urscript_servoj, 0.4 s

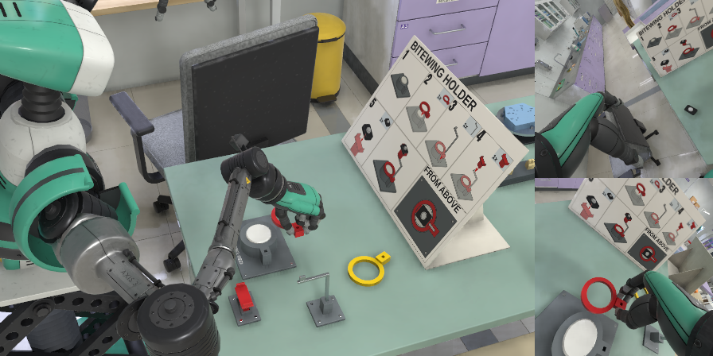R joints 138 81 -119 137 63 -75 68, 465 -257 70, 1 -1 -100, 99 -14 1, 14, tips 15 33 124, 24 61 126, 6 62 125, -10 42 56, -22 42 51. L joints 120 52 -52 114 88 -115 57, 430 186 331, -1 0 -100, -100 0 1, 96, tips 15 12 123, 21 -106 124, 4 -106 125, -13 -107 122, -28 -104 102. Torso joints 177. Base. Camera 29 -987 955, 34 66 -67, 89 -45 0
servoj([2.4132, 1.4091, -2.0799, 2.3939, 1.1047, -1.3019, 1.1797]) # right
rq_move(219) # right
set_thumb([0.015, 0.033, 0.124]) # right
set_index([0.024, 0.061, 0.126]) # right
set_middle([0.006, 0.062, 0.125]) # right
set_ring([-0.010, 0.042, 0.056]) # right
set_little([-0.022, 0.042, 0.051]) # right
servoj([2.1014, 0.9083, -0.9149, 1.9830, 1.5395, -2.0106, 1.0019]) # left
rq_move(0) # left
set_thumb([0.015, 0.012, 0.123]) # left
set_index([0.021, -0.106, 0.124]) # left
set_middle([0.004, -0.106, 0.125]) # left
set_ring([-0.013, -0.107, 0.122]) # left
set_little([-0.028, -0.104, 0.102]) # left
set_torso([0.177])
set_base([0.000, 0.000, 0.0000])

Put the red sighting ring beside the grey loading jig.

servoj([2.4022, 1.3938, -2.0866, 2.3667, 1.1047, -1.2836, 1.1732]) # right
rq_move(254) # right
set_thumb([0.016, 0.043, 0.121]) # right
set_index([0.023, 0.055, 0.124]) # right
set_middle([0.006, 0.057, 0.124]) # right
set_ring([-0.010, 0.041, 0.057]) # right
set_little([-0.022, 0.042, 0.050]) # right
servoj([2.0945, 0.8944, -0.9293, 1.9634, 1.5212, -2.0015, 0.9913]) # left
set_base([-0.053, 0.017, -0.0423])
